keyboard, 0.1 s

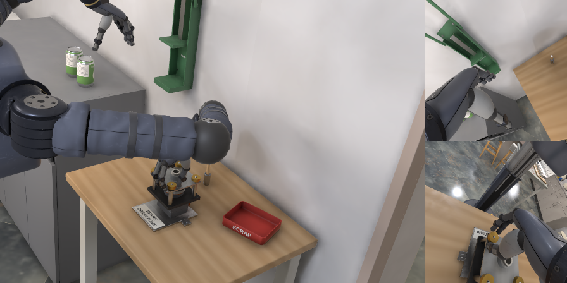R -11 826 1183, 0 100 0, -91 0 -41, 26, tips 16 27 124, 24 67 125, 6 68 125, -10 42 57, -22 42 51. L -221 555 1468, 0 100 0, -76 0 -65, 96, tips 15 12 123, 21 -106 124, 4 -106 125, -13 -107 122, -28 -104 102. Camera 958, 6 50 86, 99 -12 0

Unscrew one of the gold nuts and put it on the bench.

R> a1 f1 e12 thumb -1 0 0 ring 0 -1 4 little 0 1 1
